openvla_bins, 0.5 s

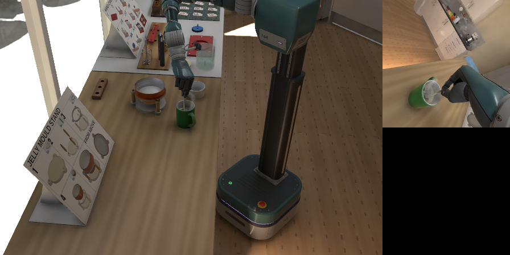R -28 -136 1788, -12 90 42, 46 43 -78, 0, tips 15 42 124, 17 53 126, 6 45 62, -10 43 56, -22 42 51. Base. Camera 1168, 2 -78 -63

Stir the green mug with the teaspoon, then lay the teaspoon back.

142 129 127 128 128 128 1 128 128 128 128 128 128 128 128 128 128 128 128 128 128 128 128 128 128
